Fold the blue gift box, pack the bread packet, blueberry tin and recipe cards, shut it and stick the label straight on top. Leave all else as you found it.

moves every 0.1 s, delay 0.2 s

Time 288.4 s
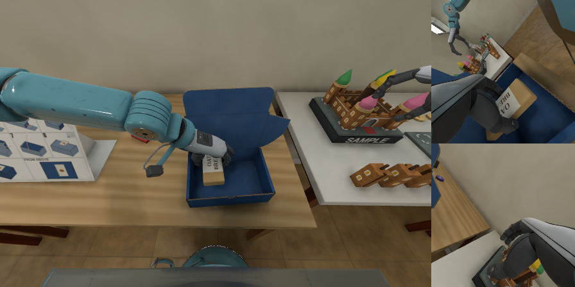C551 R614562326492597525472474592060t515509624i521584625m504584625e633526221 L497594303501599514400502492052t516487625i521420625m504419625e402531293 E500552

L499508499
L499517499
L498526500
L499532501
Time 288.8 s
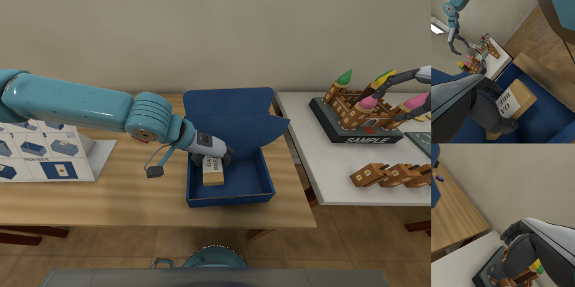C551 R614562326492597525472474592060t515509624i521584625m504584625e633526221 L497597303501599514400502492052t515486625i521420625m504419625e402533293 E500552

L500535500
L500534499
L500531499e503519501
L500525500
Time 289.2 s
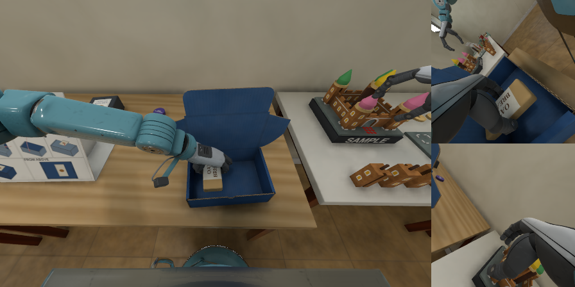C551 R614562326492597525472474592060t515509624i521584625m504584625e633526221 L497610303501599514400502492052t515486625i521420625m504419625e403543294 E500552

L500520500
L500514500t501489499
L500509500
L500506500t501495500i500503500m500502500
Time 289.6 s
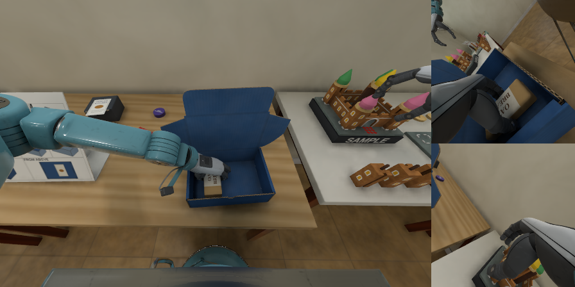C551 R614561326492597525472474592060t515509624i521584625m504584625e633526221 L497620303501599514400502492052t515486625i521420625m504419625e404549294 E500552

Lt499500500i500501500m500501500
Lt500501500i500499500m500499500
Lt500501500i500498500m500498500
Lt500501500i500497500m500497500
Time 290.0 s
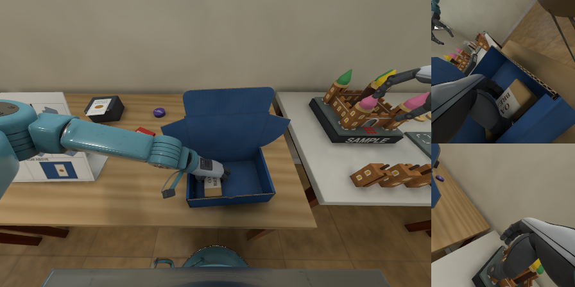C551 R614561326492597525472474592060t515509624i521584625m504584625e633526221 L497622303501599514400502492054t515488625i521419625m504419625e404550294 E500552

Lt500502500i500497500m500497500
Lt500509500i500492500m500492500
Lt500507500i500494500m500494500
hold
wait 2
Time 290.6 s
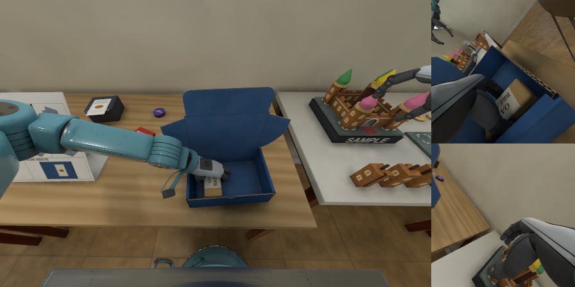C551 R614561326492597525472474592060t515509624i521584625m504584625e633526221 L497622303501599514400502492071t515496625i522411625m504410625e404550294 E500552

hold
L500495500
L500490500
L500482500
L500475500
L500466500
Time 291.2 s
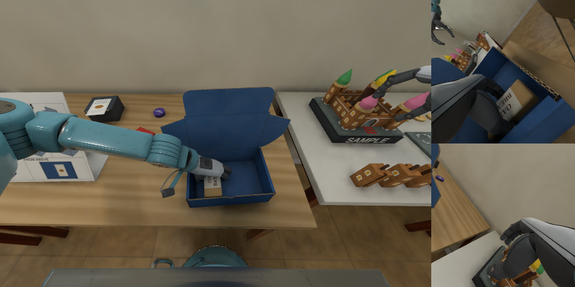C551 R614561326492597525472474592060t515509624i521584625m504584625e633526221 L496620303501599514400502492071t515496625i522411625m504410625e404549294 E500552

L498460499t500503500i500496500m500497500e494470498
L491458498t500509500i500491500m500491500e488466493
L481461497t500510500i500490500m500490500
L466471495499499501500
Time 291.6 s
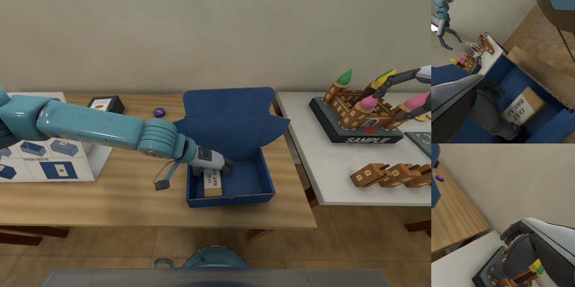C551 R614562326492597525472474592060t515509624i521584625m504584625e633526221 L496607303501599514400502492072t515497625i522410625m504410625e402540293 E500552

L454480494499498502500
L443489494499496502500
L435496495500495501500
L432500499500493501500
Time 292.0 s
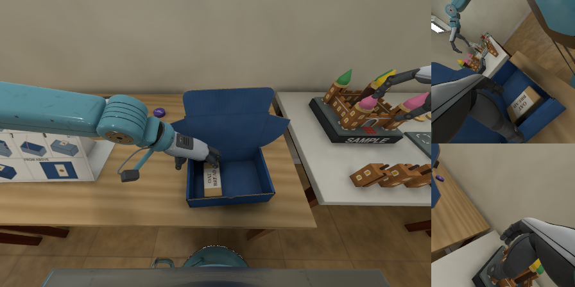C551 R614562326492597525472474592060t515509624i521584625m504584625e633526221 L480593301500599514400501490092t515507625i522400625m504400625e384530279 E500552

L432502505500491501500
L435504514499488501500
L439505522499484501500
L447506533499480501500
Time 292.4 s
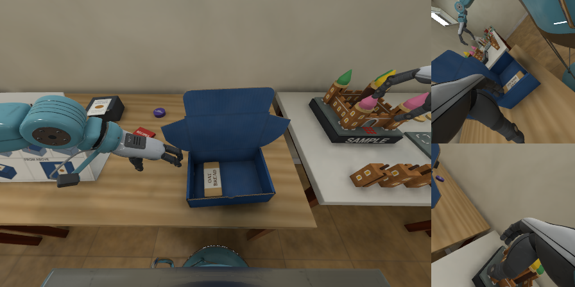C551 R614562326492596525472474592060t515509624i521584625m504584625e634526221 L453593302498599514402501479092t515507625i522400625m504400625e368536254 E500552

L456507541500477501500
L467508549500474501500e502495510
L477508554500472501500e508492525
L486508557501471501500e513492535
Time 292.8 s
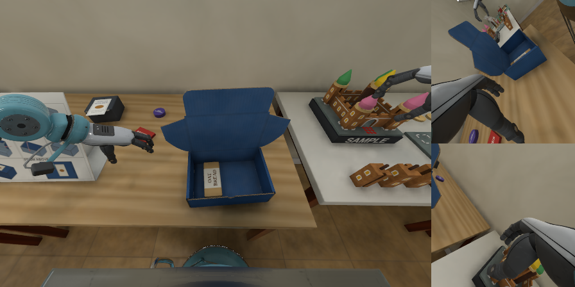C551 R614562326492596525472474592060t515509624i521584625m504584625e634526221 L432596316494599512412500452092t515507625i522400625m504400625e366537249 E500552

L493509558501471501500e517494540
L498510559501471501500e522495544
L501511561501472500500e528498547
L503512564501474500500e536501551
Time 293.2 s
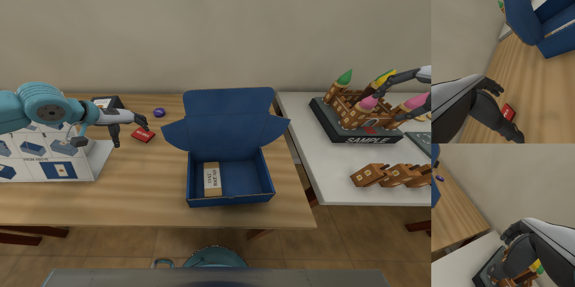C551 R614561326493597525472474592060t515509624i521584625m504584625e633526221 L426599339489599508439499421092t515507625i522400625m504400625e373534265 E500552

L503513566501475500500
L504514568502477501500
L506513568502479501500
L507512561502483500500
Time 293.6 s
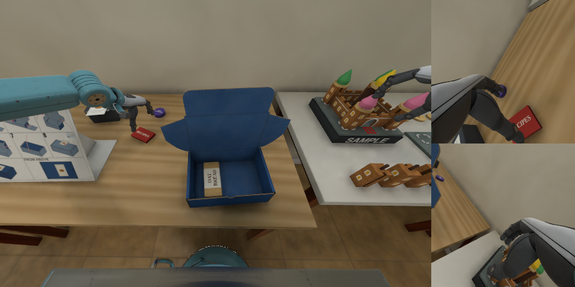C551 R613562326493597525472474592060t515509624i521584625m504584625e633526221 L427604365487599503472499404092t515507625i522400625m504400625e390536285 E500552

L507511552503486500500
L505509539503491501500
L504506526502494501500
L503503513
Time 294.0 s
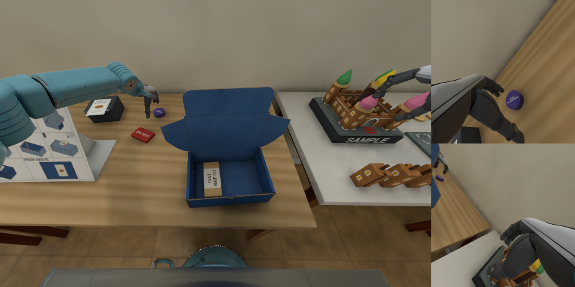C551 R614562326493597525472474592060t515509624i521584625m504584625e633526221 L429609388487599501495501400092t515507625i522400625m504400625e412544298 E500552

hold
L501500501501500500500
hold
hold
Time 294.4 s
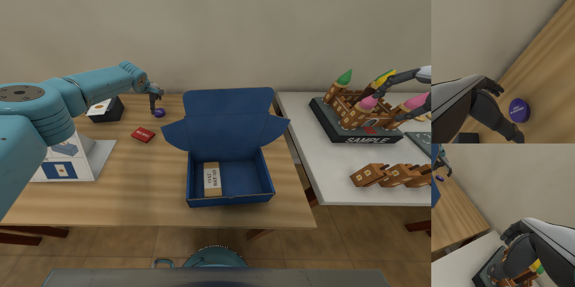C551 R614562326492597525472474592060t515509624i521584625m504584625e633526221 L429610393486599502499502400092t515507625i522400625m504400625e417546300 E500552

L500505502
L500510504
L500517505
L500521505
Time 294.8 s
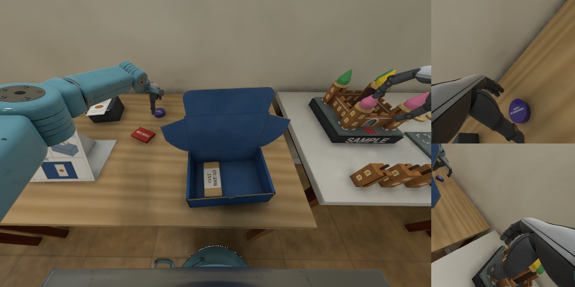C551 R614562326492597525472474592060t515509624i521584625m504584625e633526221 L429610394486599502499502400092t515507625i522400625m504400625e418547300 E500552

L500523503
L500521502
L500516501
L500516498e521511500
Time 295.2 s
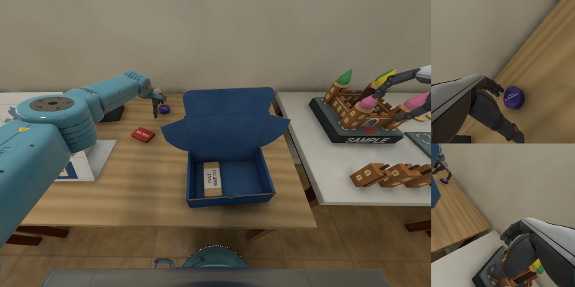C551 R614562326492597525472474592060t515509624i521584625m504584625e633526221 L429619396486599503499502400092t515507625i521399625m504400625e428555301 E500552

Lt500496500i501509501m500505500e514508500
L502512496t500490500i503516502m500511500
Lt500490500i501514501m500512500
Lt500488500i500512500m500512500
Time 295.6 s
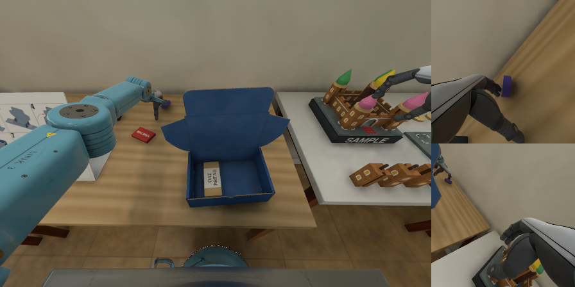C551 R614562326492597525472474592060t515509624i521584625m504584625e634526221 L430623396486599504499504400089t515505625i520402625m504402625e434558301 E500552

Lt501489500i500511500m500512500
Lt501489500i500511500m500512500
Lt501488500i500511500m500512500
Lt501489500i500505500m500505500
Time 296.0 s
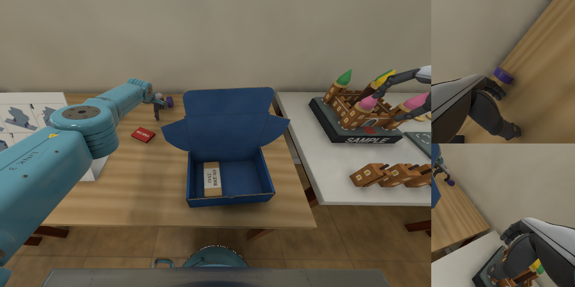C551 R614562326492597525472474592060t515509624i521584625m504584625e633526221 L429623396486599502499502400063t514495624i521417626m504418626e434558301 E500552

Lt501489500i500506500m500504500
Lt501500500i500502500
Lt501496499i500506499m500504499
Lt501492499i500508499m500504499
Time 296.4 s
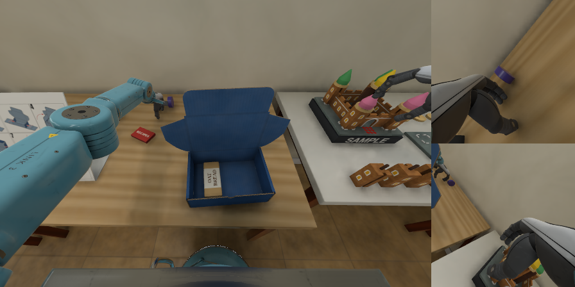C551 R614562326492596525472474592060t515509624i521584625m504584625e633526221 L429623396486599502499502400046t515486624i521425626m504426626e434558301 E500552

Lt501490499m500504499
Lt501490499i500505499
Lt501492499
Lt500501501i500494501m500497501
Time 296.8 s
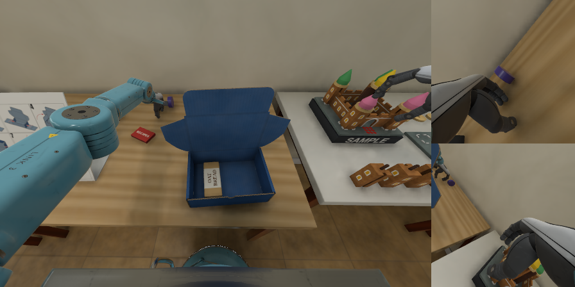C551 R614562326492597525472474592060t515509624i521584625m504584625e633526221 L429623396486599502499502400032t515479624i521434625m504431625e434558301 E500552

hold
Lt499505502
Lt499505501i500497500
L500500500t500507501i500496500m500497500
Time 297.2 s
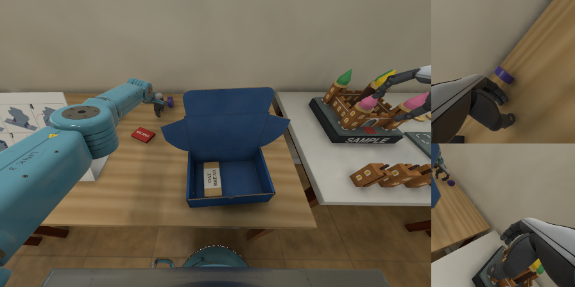C551 R614562326492597525472474592060t515509624i521584625m504584625e633526221 L429623396486599502499502400033t515476624i521429625m504429625e434558301 E500552

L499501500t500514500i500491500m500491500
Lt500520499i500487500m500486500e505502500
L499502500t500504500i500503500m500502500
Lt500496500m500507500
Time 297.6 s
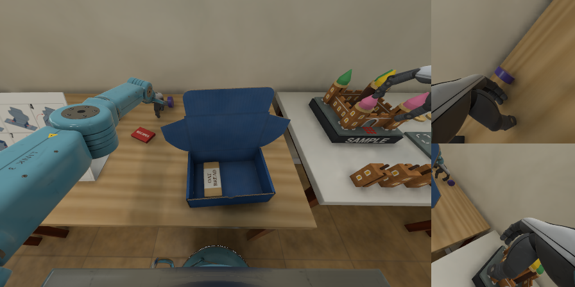C551 R614562326492597525472474592060t515509624i521584625m504584625e633526221 L429623396486599502499502400047t515485625i521423625m504423626e435558301 E500552

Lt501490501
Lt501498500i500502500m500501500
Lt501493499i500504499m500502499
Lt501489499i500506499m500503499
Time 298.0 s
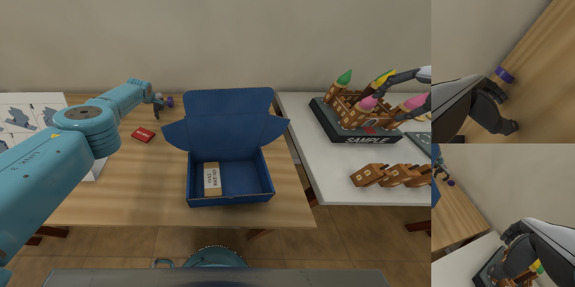C551 R614561326492596525472474592060t515509624i521584625m504584625e633526221 L429623396486599502499502400046t514487625i521427625m504427626e435558301 E500552

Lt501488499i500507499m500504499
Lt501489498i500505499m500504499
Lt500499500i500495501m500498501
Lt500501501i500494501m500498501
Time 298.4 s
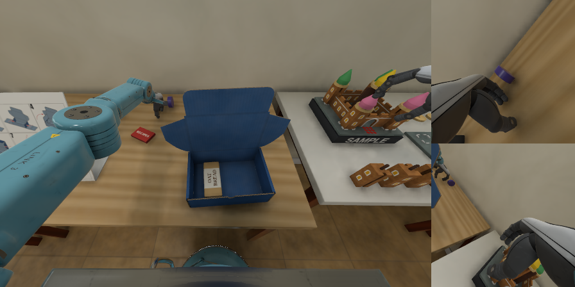C551 R614561326492596525472474592060t515509624i521584625m504584625e633526221 L429623395486599502499502400033t515479624i521433625m504429625e435558301 E500552

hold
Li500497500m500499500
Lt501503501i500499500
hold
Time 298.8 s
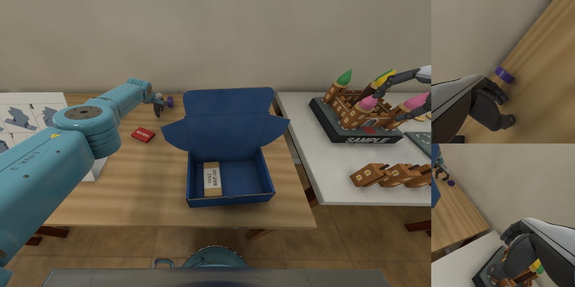C551 R614562326492597525472474592060t515509624i521584625m504584625e633526221 L429623396486599502499502400034t515477624i521428625m504428625e435558301 E500552

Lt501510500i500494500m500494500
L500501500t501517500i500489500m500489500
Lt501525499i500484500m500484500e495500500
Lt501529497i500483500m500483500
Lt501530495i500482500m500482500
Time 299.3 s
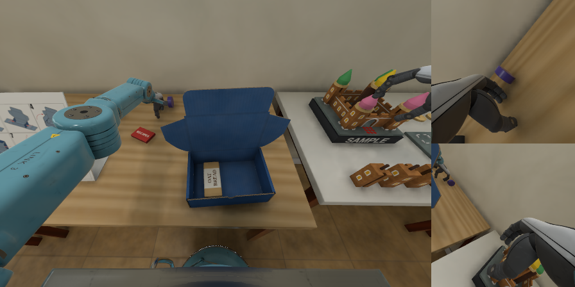C551 R614562326492597525472474592060t515509624i521584625m504584625e633526221 L429623396486599502499502400052t515487625i521420625m504420625e435558301 E500552

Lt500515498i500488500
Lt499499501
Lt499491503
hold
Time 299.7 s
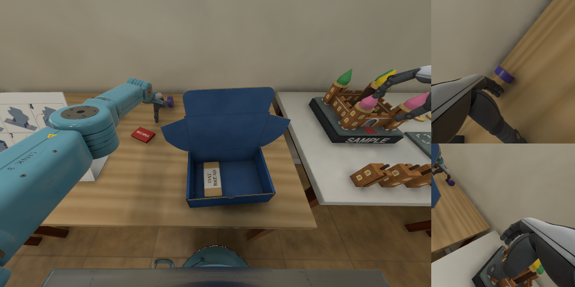C551 R613561326492597525472474592060t515509624i521584625m504584625e633526221 L429623396486599502499502400096t516515622i521400625m504400625e434558301 E500552

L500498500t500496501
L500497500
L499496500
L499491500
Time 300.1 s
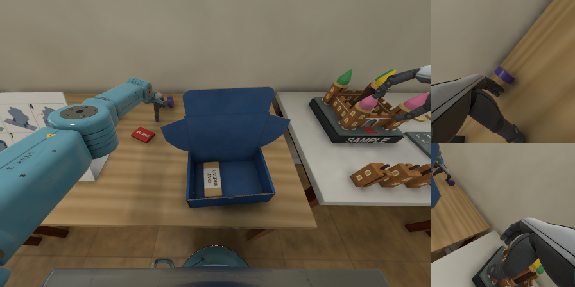C551 R614561326492597525472474592060t515509624i521584625m504584625e633526221 L429623396486599502499502400093t515507624i521400625m504400625e434558301 E500552

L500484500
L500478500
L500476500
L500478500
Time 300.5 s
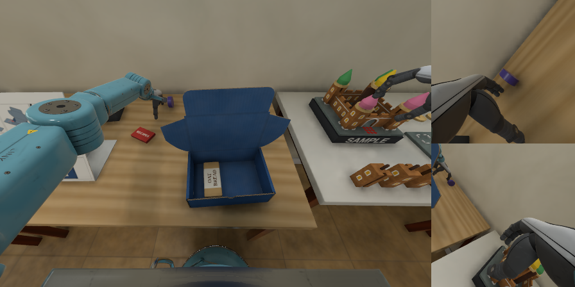C551 R614561326492597525472474592060t515509624i521584625m504584625e633526221 L429617396486599503499502400092t515507624i521400625m504400625e425553301 E500552

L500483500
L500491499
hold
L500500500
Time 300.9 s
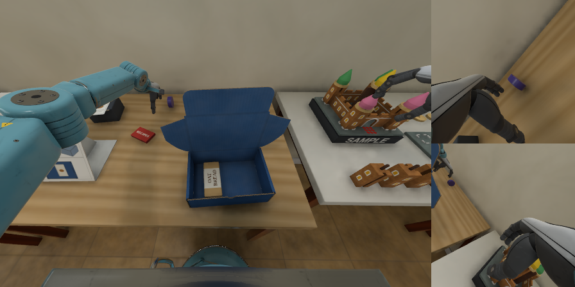C551 R614561326492597525472474592060t515509624i521584625m504584625e633526221 L429610396486599503499502400092t515507624i521400625m504400625e421548300 E500552

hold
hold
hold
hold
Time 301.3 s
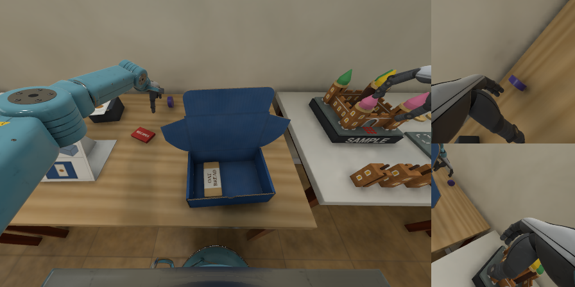C551 R614561326492597525472474592060t515509624i521584625m504584625e633526221 L429610396486599502499502400092t515507624i521400625m504400625e421548300 E500552

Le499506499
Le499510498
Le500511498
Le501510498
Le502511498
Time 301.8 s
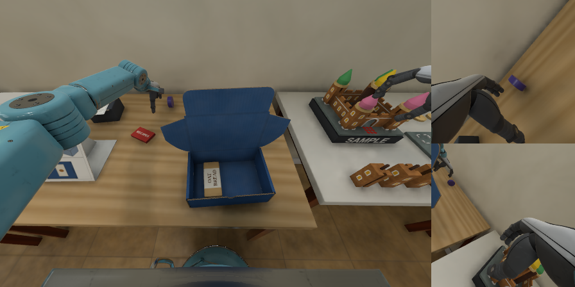C551 R614561326492597525472474592060t515509624i521584625m504584625e633526221 L429610396486599502499502400092t515507624i521400625m504400625e421551300 E500552

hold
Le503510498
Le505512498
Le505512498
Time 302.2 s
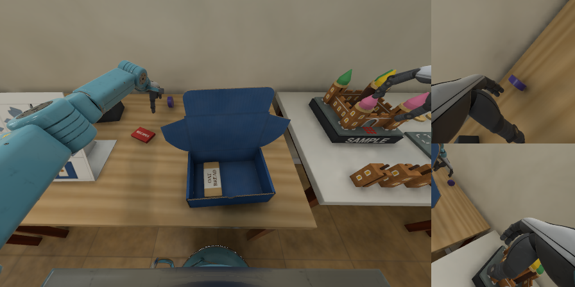C551 R614562326492597525472474592060t515509624i521584625m504584625e633526221 L429610396486599503499502400092t515507624i521400625m504400625e422555299 E500552

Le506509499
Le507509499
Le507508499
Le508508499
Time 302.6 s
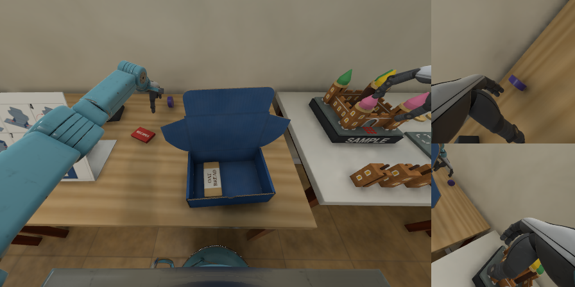C551 R614562326492597525472474592060t515509624i521584625m504584625e633526221 L429610396486599502499502400092t515507624i521400625m504400625e425560299 E500552

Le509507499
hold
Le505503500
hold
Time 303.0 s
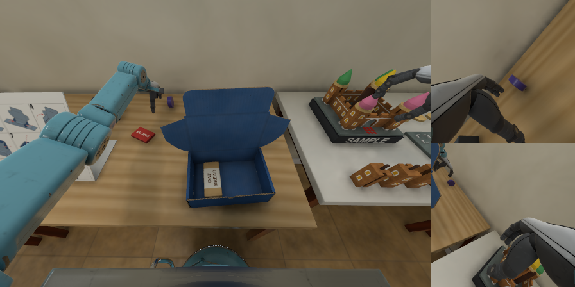C551 R614562326492597525472474592060t515509624i521584625m504584625e633526221 L429610396486599502499502400092t515507624i521400625m504400625e427562299 E500552

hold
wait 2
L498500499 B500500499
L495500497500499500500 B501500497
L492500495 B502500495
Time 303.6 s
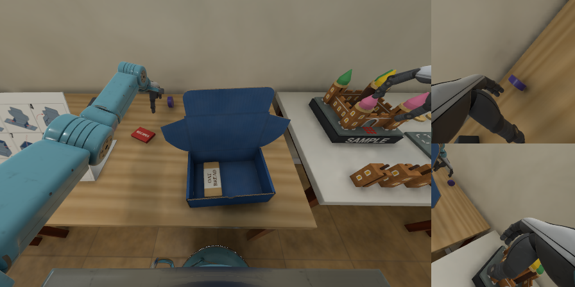C551 R614562326492597525472474592060t515509624i521584625m504584625e633526221 L429610396486599502499502400092t515507624i521400625m504400625e428563298 E500552

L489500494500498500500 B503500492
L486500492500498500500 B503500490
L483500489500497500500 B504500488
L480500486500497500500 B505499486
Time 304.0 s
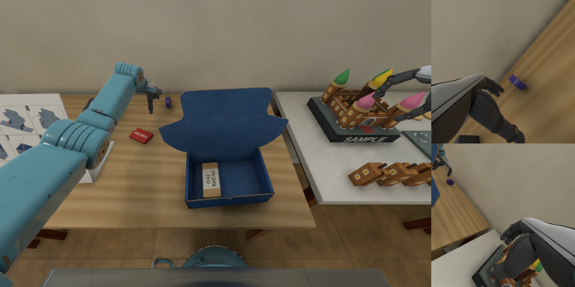C551 R614562326492597525472474592060t515509624i521584625m504584625e634526221 L426610393486599502501502400092t515507624i521400625m504400625e424567297 E500552

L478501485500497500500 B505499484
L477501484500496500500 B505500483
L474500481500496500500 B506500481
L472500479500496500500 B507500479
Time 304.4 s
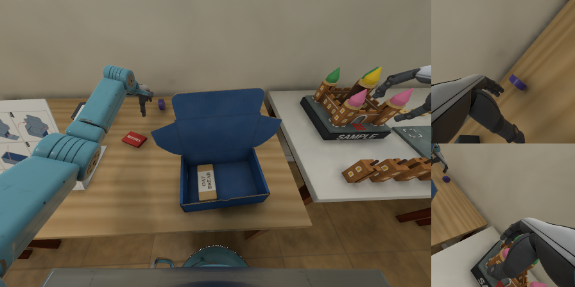C551 R613562326492597525472474592060t515509624i521584625m504584625e633526220 L417610388486599502505503400092t515507624i521400625m504400625e416573292 E500552

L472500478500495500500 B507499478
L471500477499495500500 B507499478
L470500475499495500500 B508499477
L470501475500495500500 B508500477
